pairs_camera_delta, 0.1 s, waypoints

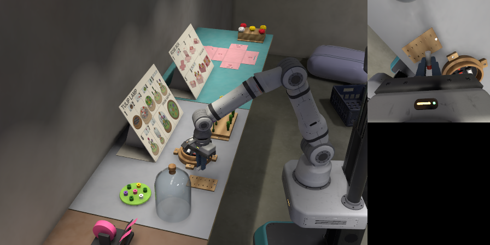R 72 177 1769, 1 83 55, -73 -38 58, 13. Camera 1209, -1 -83 -56

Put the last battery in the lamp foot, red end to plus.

position x=-7 y=-27 z=+15 rotation rx=+0.2 ry=+21.6 rz=+14.5 grip=-13
